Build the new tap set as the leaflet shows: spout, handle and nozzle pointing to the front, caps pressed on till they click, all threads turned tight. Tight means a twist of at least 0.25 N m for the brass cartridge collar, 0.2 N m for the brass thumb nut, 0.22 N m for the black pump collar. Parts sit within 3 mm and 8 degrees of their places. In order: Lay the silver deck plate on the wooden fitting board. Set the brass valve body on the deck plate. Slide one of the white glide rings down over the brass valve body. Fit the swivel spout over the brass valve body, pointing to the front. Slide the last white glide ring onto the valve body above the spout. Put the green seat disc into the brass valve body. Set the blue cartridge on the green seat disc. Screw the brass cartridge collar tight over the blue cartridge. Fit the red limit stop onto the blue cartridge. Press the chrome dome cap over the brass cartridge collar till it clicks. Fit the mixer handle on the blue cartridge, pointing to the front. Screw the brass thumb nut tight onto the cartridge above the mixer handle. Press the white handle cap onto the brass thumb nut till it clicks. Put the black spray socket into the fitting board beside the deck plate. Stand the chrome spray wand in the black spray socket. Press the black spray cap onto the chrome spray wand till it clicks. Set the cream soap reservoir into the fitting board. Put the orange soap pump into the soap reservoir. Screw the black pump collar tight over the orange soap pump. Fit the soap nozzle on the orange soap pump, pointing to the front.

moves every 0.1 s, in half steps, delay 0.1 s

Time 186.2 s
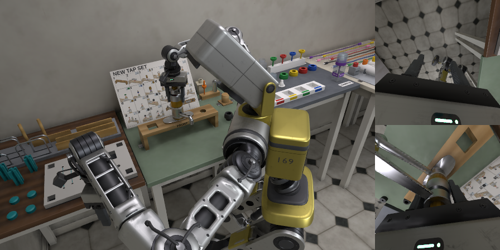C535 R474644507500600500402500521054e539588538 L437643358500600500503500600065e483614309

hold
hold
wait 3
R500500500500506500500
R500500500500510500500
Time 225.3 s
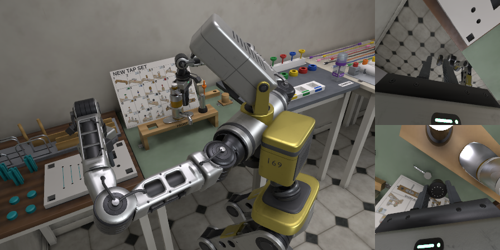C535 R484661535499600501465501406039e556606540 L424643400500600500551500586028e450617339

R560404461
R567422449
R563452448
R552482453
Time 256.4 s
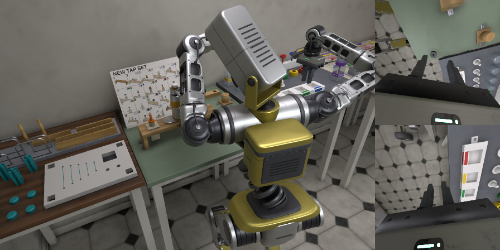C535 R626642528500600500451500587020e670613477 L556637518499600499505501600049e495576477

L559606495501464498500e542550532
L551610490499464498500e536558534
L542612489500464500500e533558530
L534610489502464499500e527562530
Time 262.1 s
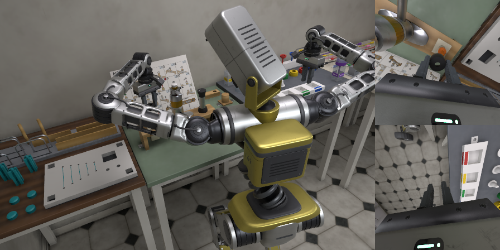C535 R626642528500600500451500587020e670613477 L446645495500600501423501436037e425603427

hold
hold
L501500502
hold
L500502500
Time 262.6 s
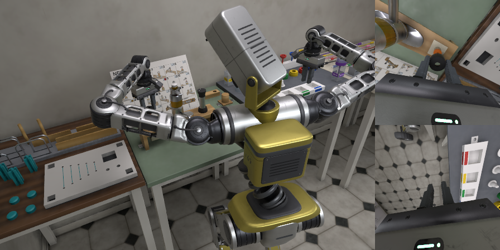C535 R626642528500600500451500587020e670613477 L445647494500600500423500436037e425605425

L500514500
L499530502
L499542502
L501548502
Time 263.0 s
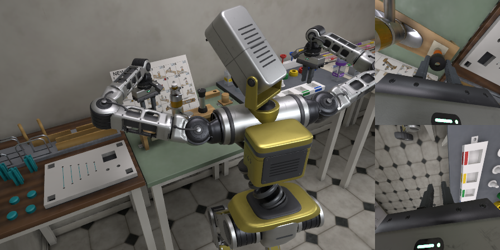C535 R626642528500600500451500587020e670613477 L445651494500600500423500436037e424606425

L500540500
L499526498
L500516500
L500514500
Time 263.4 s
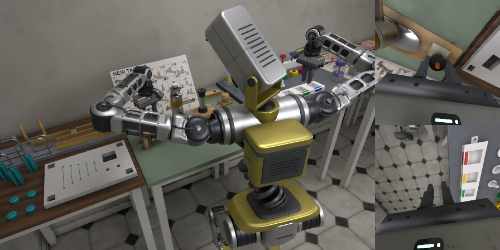C535 R626642528500600500451500587020e670613477 L445659494500600500423500436037e423609425

L500514500
L500514500
hold
hold
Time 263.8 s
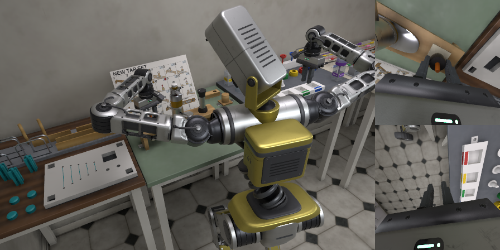C535 R626642528500600500451500587020e670613477 L445661494500600500423500436037e423610425

hold
L500504500500526500500
L500504500500558500500
L500504500500584500500
L500504500500602500500
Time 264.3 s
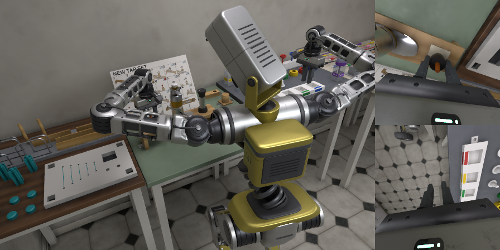C535 R626642528500600500451500587020e670613477 L445661494500600500412500453037e423610425

L500504500500610500500
L500504500500612500500e500500500
L500504500500614500500
L500504500500614500500
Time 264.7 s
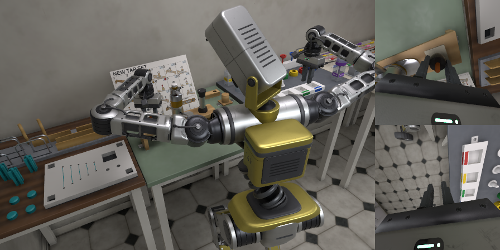C535 R626642528500600500451500587020e670613477 L445661494500600500404500527037e423611425

L500504500500612500500
L500504500500612500500e500500500
L500504500500614500500
L500504500500614500500
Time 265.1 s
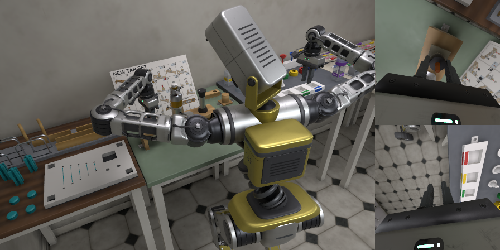C535 R626642528500600500451500587020e670613477 L445661494500600500454500589037e423612425

L500504500500612500500
L500504500500612500500e499500498
L500504500500612500500
L500504500500614500500
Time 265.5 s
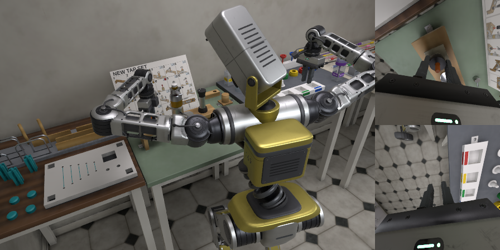C535 R626642528500600500451500587020e670613477 L445662494500600500534500594037e423612426

L500504500500614500500
L500504500500610500500e500500500
L500504500500594500500
L500504500500574500500
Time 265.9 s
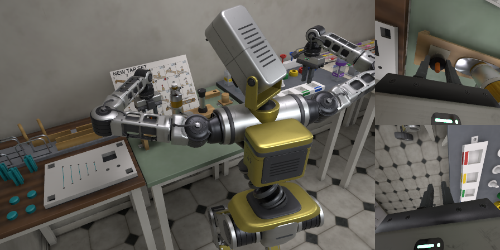C535 R626642528500600500451500587020e670613477 L445662494500600500592500540037e423613426

L500504500500542500500
L500504500500516500500
hold
hold
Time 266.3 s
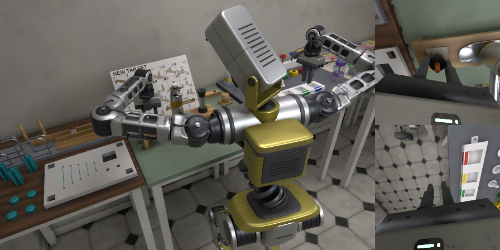C535 R626642528500600500451500587020e670613477 L445662494500600500600500507037e423613426

L500500500
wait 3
L500502500500472500510
L500502500500438500507
L500502500500410500500
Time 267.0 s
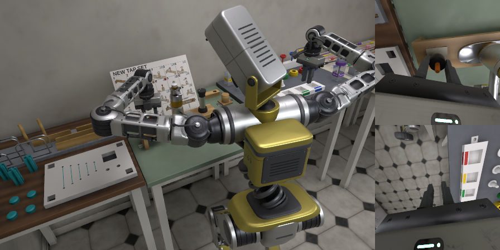C535 R626642528500600500451500587020e670613477 L445662494500600500599500514037e423613426

L501500502500392500500
L500500500500384500500e502492499
L500500500500382500500
L500500500500380500500
